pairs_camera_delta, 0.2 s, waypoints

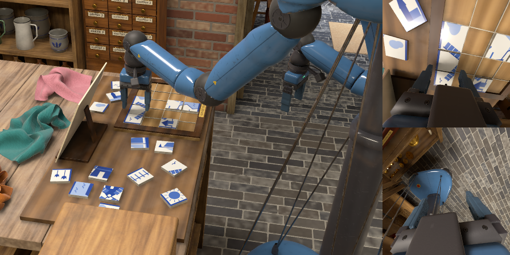R 347 -89 1815, -5 83 56, 57 -43 70, 94. L -182 -75 1739, -5 83 56, 99 12 -8, 66. Base. Camera 983, 5 -83 -56

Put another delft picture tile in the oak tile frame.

R: position x=+0 y=+0 z=-1 rotation rx=+0.0 ry=-0.1 rz=-0.2 | L: position x=-28 y=+83 z=-124 rotation rx=+0.0 ry=+0.4 rz=+0.3 | base forward=+0 left=+0 turn_left=+0.0
